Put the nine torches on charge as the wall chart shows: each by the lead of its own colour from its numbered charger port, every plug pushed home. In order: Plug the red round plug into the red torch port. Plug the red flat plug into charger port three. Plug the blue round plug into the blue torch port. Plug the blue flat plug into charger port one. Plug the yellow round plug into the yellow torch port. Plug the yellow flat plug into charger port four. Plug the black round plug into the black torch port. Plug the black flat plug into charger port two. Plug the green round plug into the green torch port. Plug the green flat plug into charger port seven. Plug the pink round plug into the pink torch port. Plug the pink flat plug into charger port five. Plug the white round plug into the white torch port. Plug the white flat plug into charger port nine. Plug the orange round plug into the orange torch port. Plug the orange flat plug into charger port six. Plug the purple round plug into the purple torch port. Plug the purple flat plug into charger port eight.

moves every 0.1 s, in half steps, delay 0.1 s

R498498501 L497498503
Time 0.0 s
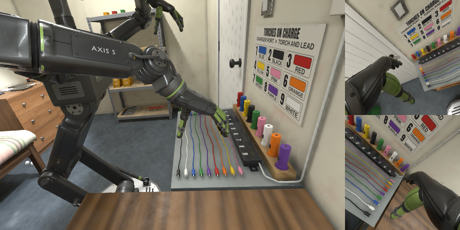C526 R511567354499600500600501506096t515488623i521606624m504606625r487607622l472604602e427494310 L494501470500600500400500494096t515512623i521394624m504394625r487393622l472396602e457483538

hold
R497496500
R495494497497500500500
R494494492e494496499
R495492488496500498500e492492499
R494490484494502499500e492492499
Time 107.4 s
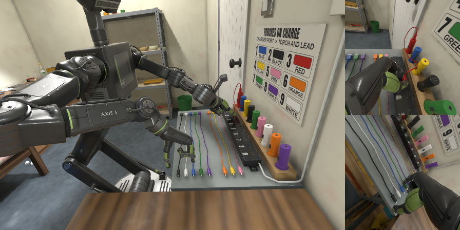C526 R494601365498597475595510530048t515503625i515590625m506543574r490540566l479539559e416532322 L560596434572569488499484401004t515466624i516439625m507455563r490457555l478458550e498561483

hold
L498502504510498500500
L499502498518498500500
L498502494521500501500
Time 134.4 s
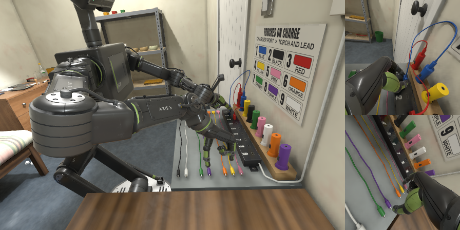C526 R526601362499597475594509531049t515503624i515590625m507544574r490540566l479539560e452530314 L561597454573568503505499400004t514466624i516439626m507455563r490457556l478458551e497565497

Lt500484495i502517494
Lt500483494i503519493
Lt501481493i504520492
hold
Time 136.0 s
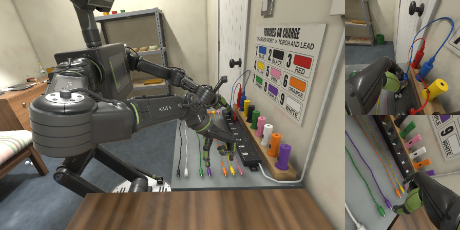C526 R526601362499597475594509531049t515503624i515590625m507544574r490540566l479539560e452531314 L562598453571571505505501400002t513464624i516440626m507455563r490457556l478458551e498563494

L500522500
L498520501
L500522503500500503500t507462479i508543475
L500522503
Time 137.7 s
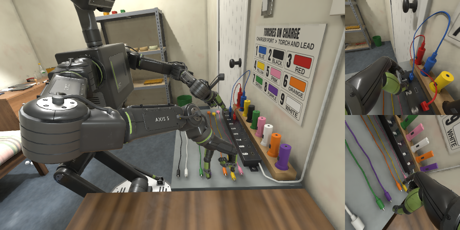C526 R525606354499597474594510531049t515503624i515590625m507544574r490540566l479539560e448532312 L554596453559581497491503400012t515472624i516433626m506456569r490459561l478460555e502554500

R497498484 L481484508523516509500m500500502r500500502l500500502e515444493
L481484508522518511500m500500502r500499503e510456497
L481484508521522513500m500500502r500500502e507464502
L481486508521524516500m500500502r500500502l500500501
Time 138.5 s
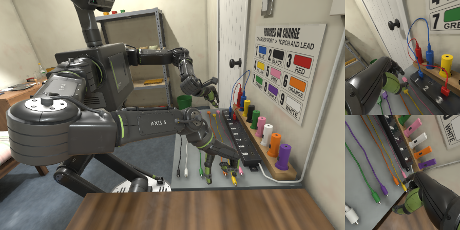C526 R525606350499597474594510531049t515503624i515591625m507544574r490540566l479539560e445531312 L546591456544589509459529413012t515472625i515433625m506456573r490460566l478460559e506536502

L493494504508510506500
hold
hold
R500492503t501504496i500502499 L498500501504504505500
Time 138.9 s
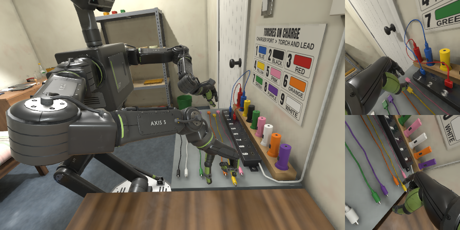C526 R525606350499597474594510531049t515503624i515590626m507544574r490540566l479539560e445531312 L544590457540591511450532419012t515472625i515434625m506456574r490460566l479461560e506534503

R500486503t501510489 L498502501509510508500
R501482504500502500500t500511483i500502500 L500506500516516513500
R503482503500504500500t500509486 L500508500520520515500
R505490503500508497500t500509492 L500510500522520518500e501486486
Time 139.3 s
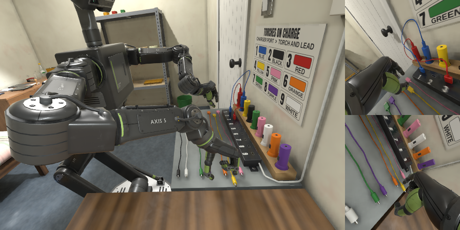C526 R525604351498597474595510531040t516513614i515592625m507544574r490540566l479539560e445531312 L544591457535592515443534425012t515472625i515434625m506456574r490460566l479461560e506533503

R508498501499510496500t501510498 L500510500522520518500e503482485
R510504500499510496500t501507500e511504504 L500510500522522518500
R507506499500512497500t500502499i500491501m500500499r500500499l500500499 L497512500522522521500
R511498501501512494500t500499499i500497499m499500500r500499500l500500499 L500504500521522519500
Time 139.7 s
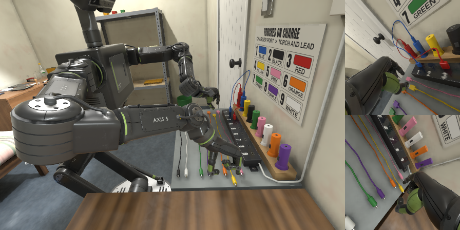C526 R527605350498597474597508525029t517524607i515593626m507544574r490540566l479539560e447531312 L544594457526593527428537442012t515472625i515434625m506456574r490460566l479461560e506530500

R508506501499512496500t500504500i500492488r500499500l500501500 L498514501524522519500
R508502501499510496500i501492482r500500501l500500501 L500510500522522518500
R507502499500510497500i501491484r500501500 L499510498522520518500
R509504498500512497500i501491492m501500500 L499510498522520518500
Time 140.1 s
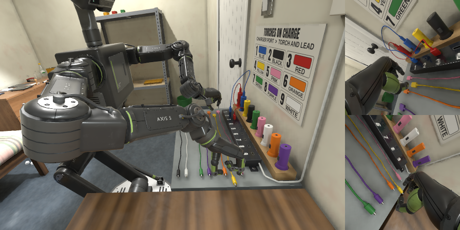C526 R530605350499597475599505516020t517527607i515581615m506544574r490540566l479539560e449532313 L544596457519590539415535461012t515472625i515434625m506456574r490460566l479461560e507528497

R510504500499512496500i501490498 L498512501522522518500
R508502501499510496500t500493500 L498512501521522519500
R508502501499510496500t500502497i501492497m500500498r500500498l500500498 L498512501521522519500
R507504499499512496500t500499499i500496500m499500500r500499500l500500499 L499510498521522519500
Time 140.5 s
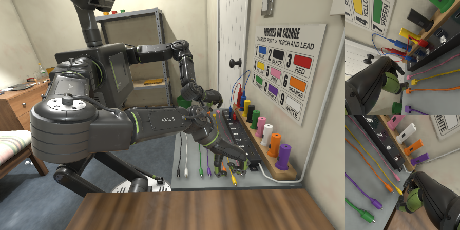C526 R532606350499597475600503508014t517527607i517569608m507544574r490540566l479539560e451533314 L544599457514585551406527481012t515472625i515434625m506456574r490460566l479461560e507527495

R507504499500512497500t500502500 L497512500524522519500
R508502501500510497500t500500501i500499501m500500501r500500501 L497512500524522519500
R508502501499510496500t501509497i502491496m500500498r500501498l501500499 L497512500522520518500
R507502499499508496500t500502499i500497499m501500500r500501500l501500500 L497508500516516513500
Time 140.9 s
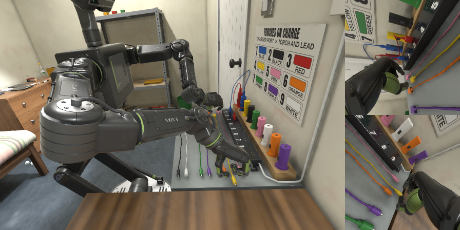C526 R534608349500597475600500500012t517528606i517566607m506544574r490540566l478539559e454534315 L544601457512576564401515500012t515472625i515434625m506456574r490460566l479461560e506527492

R506500501500506497500t501508497i501492497m500500498r500501498l500501498 L497506500510512510500
R501498502t500496502i499505503m500500502r500500501l500500501 L498502501507506505500
hold
L497498503500500500500
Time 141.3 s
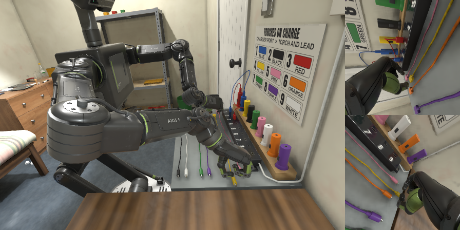C526 R535608349500597475600498495003t518534604i518559605m506543573r490541564l479540558e455535316 L544603457512571570401507510012t515472625i515434625m506456574r490460566l479461560e506527490

hold
hold
R496502501 L500504503
R493508501 L498512504498498501500
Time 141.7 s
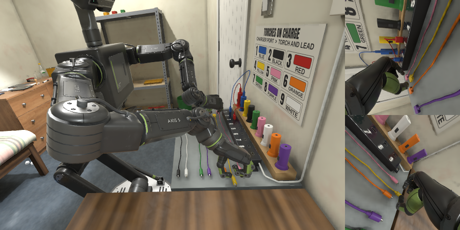C526 R535608349500597475600498495011t518529606i518565608m506544575r490540566l479539559e455535316 L544603457512571570401507510012t515472625i515434625m506456574r490460566l479461560e506527490

R491514502 L497522503497496500500
R493518501 L497526503e499536498
R496518501 L497522503e498538504
R497512503 L498516504e498532507
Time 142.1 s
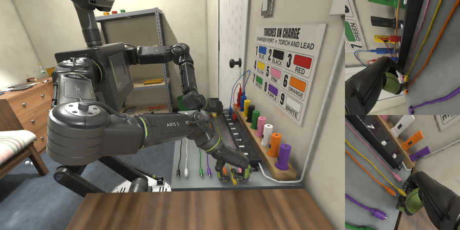C526 R534612348500597475600498495011t518529606i518565608m506544575r490540566l479539559e455536316 L543608457511571569401507508012t514471624i515434625m506456574r490460566l479461560e506531490

L498510504500500500500i500501500
Lt504500500
R498502501498500501500 Lt506501500
Ri500499500 Li500502500
Rt500505500i500495500 Lt505496500i500505500
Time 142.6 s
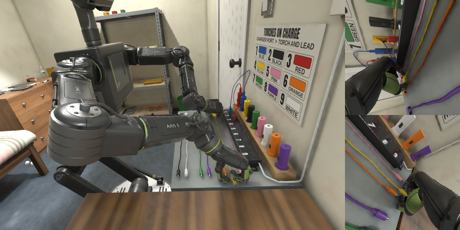C526 R534613349501597474600498495011t517529606i518565607m506544575r490540566l479539559e455537316 L543609457511571570401507508012t511472624i515434625m506456574r490460566l479461560e506535490

Lt504496501
Li501506500
Ri500496500 Lt504495500i501507499
Ri500496500 Lt504493500i501507500
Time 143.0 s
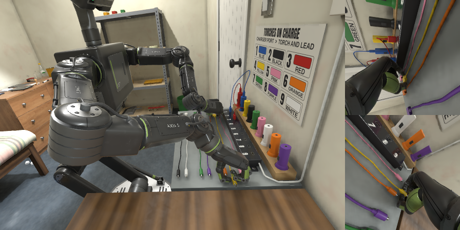C526 R534613349501597474600498495004t517533606i518561607m506544575r490540566l479539559e455537316 L543609457511571570401507508009t511470625i515436626m506456574r490460566l479461560e506535490

Rt500502501i500496501 Li501508500
Rt500503500i500496501 Lt503494500i501508500
Rt500499500i500499500 Lt503495498i501507497
Rt501502498i501498498m500500498r500500499l500500499 Lt504491497i502511496m500500498r500500498l500500498
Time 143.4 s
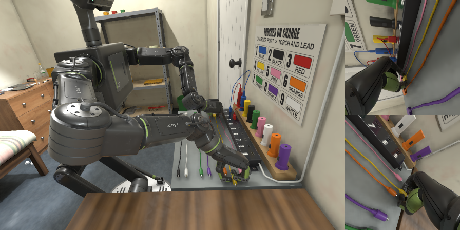C526 R534613349501597474600498495001t517534607i518558608m506544575r490540566l479539559e455537316 L544608457511571570401508509005t512467625i515439627m506456574r490460566l479461560e506535490

R496504501t501504497i501496497m500500497r500500497l500500497 Lt504487496i502515494m500500497r500500497
Rm500500497l501500497 Lm500500497l501500497
Rt501505498i501495498m500500497r500500497 Li503515495m500500497r500500497
Rm500500497r500500497l501501498 Lm500500497r500500497l501499497
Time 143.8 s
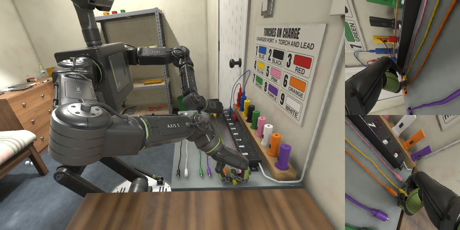C526 R534613349501597474600498495001t518535605i519558606m506544572r490540563l479539557e455537316 L544608457512571570401508509004t512466624i515439626m506456571r490460563l479461557e506535490

R496500501m500500497l500500498
R497496503m500500497r500500497l500500498 L495502504m500500497r500500497l500500498
R497488503m500500497r500500497l500500498 L495494504m500500497l500500498
R497476503t500504499i500495499m500500497l500501498 L495482504m500500497r500500497l500500498
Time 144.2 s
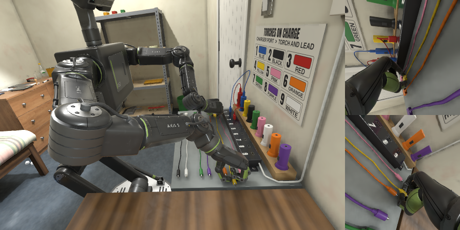C526 R534613349500597474600498495000t518535605i519557607m506544568r491540560l479539554e455537316 L544608457511571570401508508004t513466624i516439626m506456568r491460560l479460554e506535491

R498464504t500502500i500497500m500500497r499501498l500501498 L496468498
R499460508t500501500i500498499m500501498l500501499 L496460495t502491498i501511497m500500497r499499498l500499498
R499464508m500501500r499502500l500501500 L498464494t501494499i500508498l500499499
R499472508t500502499m500500502r500501501l500500501 L499472496t501493498m500499500r499498500l500499500
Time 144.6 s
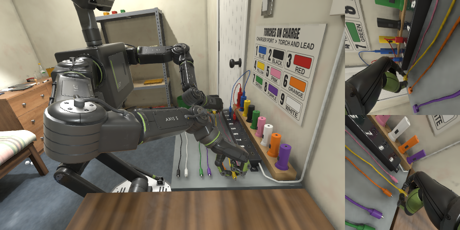C526 R534606350500597474600498495001t518534606i519557608m506544564r490541558l479541552e454535316 L543602457511571569401507509004t513467625i516440626m506456564r490459557l479460552e506531492

R498482504t500503499i500497499 L499484498m500500502r500499501l500500501
Li501507498r500499502l500500502
hold
hold
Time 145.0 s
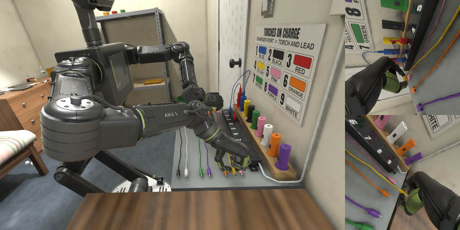C526 R534604350500597474600498495001t517535606i518557608m506544566r490542559l478540553e454533315 L543600456511571569401507509005t513468625i516440626m507456566r490458559l478459553e506529492

R497486505503502497500t501504498i501496498 L494486499t502490497i502509497
R496474511506504495500m500500499r500500499 L489474496i502510497m500500499r500500499l500500499
R497460521512508490500m500501498r500501499l500501499e497498500 L487464497496498498500i501510497r500500498e500476500
R501456533517514486500e499492498 L487460503493494498500r500499498l500499498
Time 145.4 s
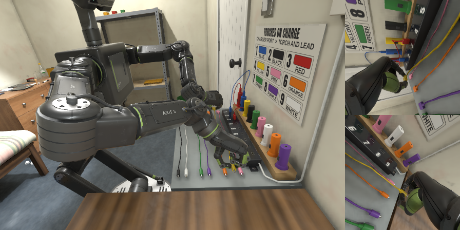C526 R534600352502597477600496493001t518535606i519557608m506544566r490542558l478540553e453533315 L542596455511571569401507508004t513467624i517440626m507456565r490458559l478459553e506528492

R510462546522516482500e508496504 L490466516489490496500
R520470556525516480500e518500509 L496476527482488494500
R522480562525516480500 L499490534481486492500
R524480563526518478500 L499488534480484491500
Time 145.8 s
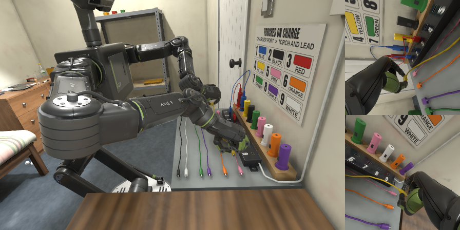C526 R537593362514599493597485479001t518535606i519557608m506545564r490543558l478541552e454532315 L541591458509578562401511500004t513467624i516440626m507456565r490457557l478458552e506523497

R522480562526518478500 L497488534480484491500
R521480560525518480500 L498486535478484492500
R522480562525518480500 L498488535479484494500
R522482562526516478500 L498488535481486492500
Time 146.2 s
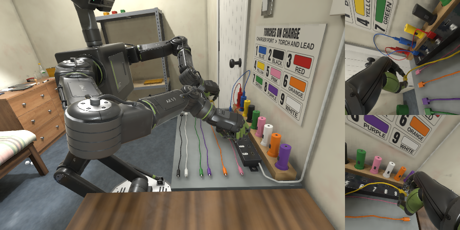C526 R543589375529595508590476463001t518535606i519557608m506545564r490543558l478541552e460536319 L541589465507586550402516486004t513467624i516440626m507456565r490457557l478458552e506523508

R522482562526516478500e535524530 L498490535481486492500
R522482562526518478500e539522535 L498488535480484491500
R524482563526518478500 L498488535480484491500t501490498m500500499
R522482562525518480500 L499488537481486492500
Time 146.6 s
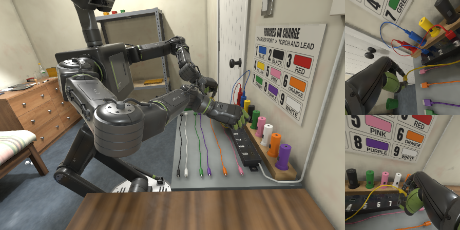C526 R550586389546586521579471447001t518535606i519557608m506545564r490543558l478541552e468541325 L541587472507592537406519473004t513467624i516440626m507456565r490457557l478458552e503523518

R522484562525518480500 L498490535479486494500
R524482563526518478500 L498490535478486492500
R522482565526518478500e539530556 L496490537480484491500
R522482565526516478500 L497488534481484492500
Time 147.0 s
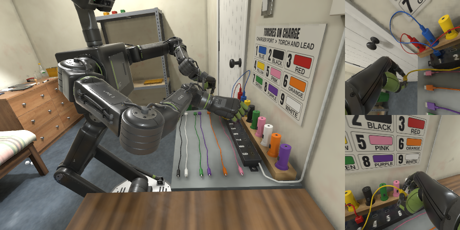C526 R556582402561573529567472431001t518535606i519557608m506545564r490543558l478541552e476549335 L541585479509597523410518460004t512467625i516440626m507456564r490457557l478458552e499524529

R522484565525516480500 L497488534481484492500
R522486562525518480500 L497490534480486491500e473500543
R522484562526518478500 L497490534480486491500e472498541
R522482562526518478500 L498488535479484494500
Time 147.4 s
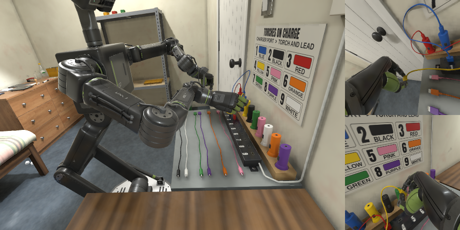C526 R562578416576557532553476418001t518535606i519557608m506545564r490543558l478541552e483556349 L541583485513599510416516448004t512467625i516440626m507456564r490457557l478458552e494524539

R524482563525518480500 L497488534479484494500
R524484563525518480500e510538590 L497490534481486492500
R525488562526518478500 L495490532480486491500
R529492557525516480500t500505499i501494497m500500499r500500499l501500499e499532594 L495490532480484491500
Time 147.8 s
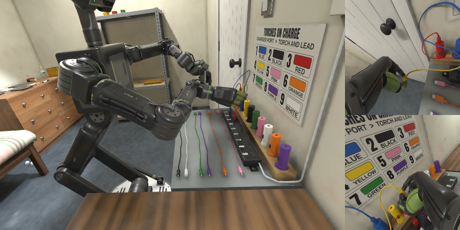C526 R568574430587538531538486409001t518535606i519557608m506545564r490543558l478541552e487563367 L541581493518598496423512437004t512467625i516440626m507456564r490457557l478458552e487525548

R536502550523516481500t500506498i501493496r500500498e497528593 L495490532480484491500
R540514539520514483500t500507498m500500499l500500499e496516586 L497488531481486492500
R537520526514510489500t501508496i502492495 L497490531481486492500
R525520515509506492500t501509496i502491495 L497490528481486492500
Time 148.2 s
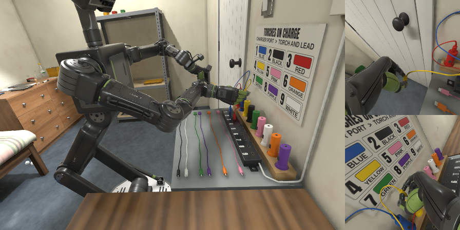C526 R577575440594522525526496404001t517535606i518557608m506545563r490542556l478541551e487569386 L541580499525595484431505427004t512467625i516440626m507456564r490457557l478458552e479526556

R511516504i502491494 L497492521485490494500
R502510499t501507497i501492495m500500499r500501500 L497494513491494495500t501489497
Rt501504499i500494497 L498494504496496498500
Rt501503499i500495497 L497496500
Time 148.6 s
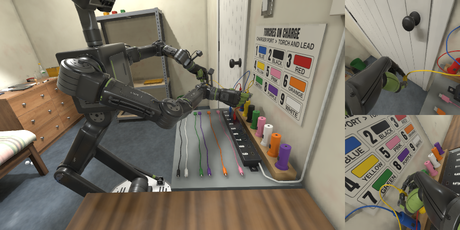C526 R580579441595519524525499403000t517536606i520557608m506545563r490543556l478541551e487569392 L541579503530592476437500423004t512467625i516440626m507456564r490457557l478458552e473527561

Rm500500501
hold
hold
hold
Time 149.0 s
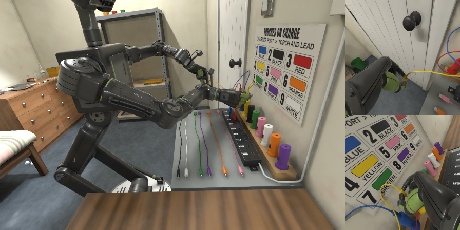C526 R580579441595519524525498403001t518535607i519557608m506545563r490543556l478541551e487569392 L541579504530592476437500422004t511467625i516440626m507456564r490457557l478458552e473527561

R499496496
R498496494 L498498494
hold
hold
hold
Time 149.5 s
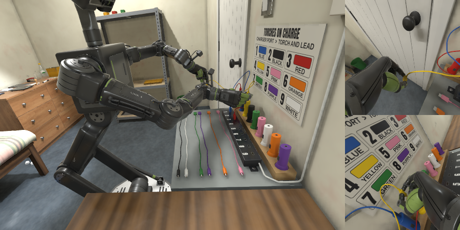C526 R580578441595519524525498403001t518535607i519557608m506545563r490543556l478541551e487569392 L541579503530593476437500422004t511467625i516440626m507456564r490457557l478458552e473527561

R496504498500500497500e489516509 L497496500
R496510498501500494500e483524511
R497510497e488518510
R497504497t500504498
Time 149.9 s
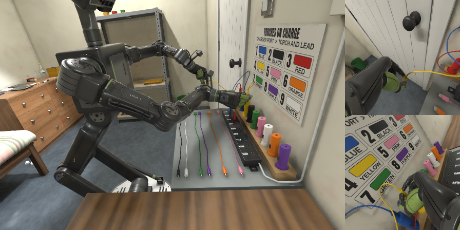C526 R580580441596517524525498403001t518535607i519557608m506545563r490543556l478541551e485572393 L541579503530593476437500422004t511467625i516440626m507456564r490457557l478458552e473527561

R497504497497500497500
R497506497495500497500i501496498
R497506497493500498500
R497508497492500499500t500505498
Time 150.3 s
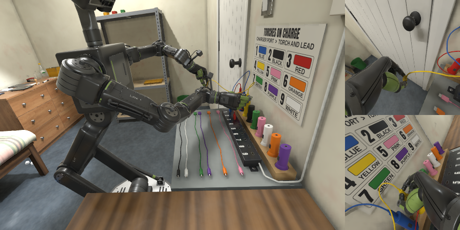C526 R580581441596516523525495403001t518535606i519557608m506545563r490543556l478541551e484573393 L541578503530592476437500422004t511467625i516440626m507456564r490457557l478458552e473527561

R497506497t500506497i501495497
Rt500507497i501494497 Lt503489497i501509497
Rt500508496i501493496m500500499
Rt500509496i501492496
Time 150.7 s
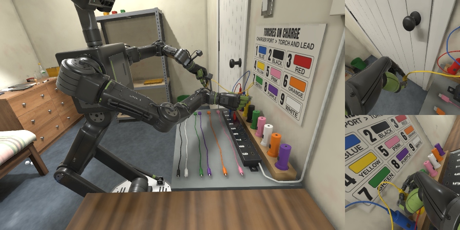C526 R579582441596516523525492403001t519535606i520557607m506545563r490543556l478541551e484573394 L541578503530592476437500422004t512467625i515440626m507456564r490457557l478458552e473527561

Rt500510495i501491495
Rt500512494i501489494
R499504498495500504500t501517490i502484490m500500501
R499506498489502506500t501519489i503483489e504492505
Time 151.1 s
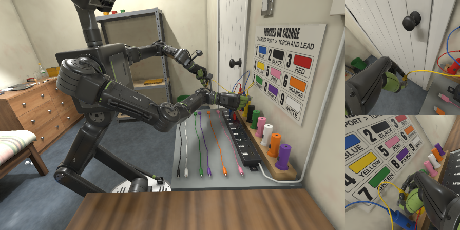C526 R579582441596517523525492403000t519535606i519557608m506545563r490543556l478541551e484573394 L541578503530593476437500422004t512467625i515440626m507456564r490457557l478458552e473527561

R497512497487502503500t501519488
R497516497486500499500m500500499e504492502
R496520495486500499500e504494502
R498522494487500500500
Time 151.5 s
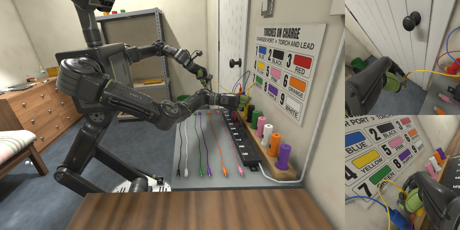C526 R580583441596519521524482405000t520536606i518557608m506545563r490543556l478541551e485571394 L541578503530592476437500422004t512467625i515440626m507456564r490457557l478458552e473527561

R496522495490500500500
R497516497492500499500
R497506497504500502500
R497498497515500506500
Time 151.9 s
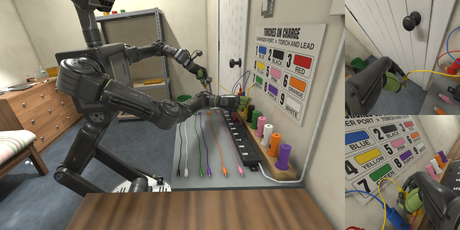C526 R580584441596519520524476406000t522537606i518557608m506545562r490543556l478541551e485571394 L541578503530592476437500422004t512467625i515440626m507456564r490457557l478458552e473527561

hold
R497498497
hold
Ri504482488
hold
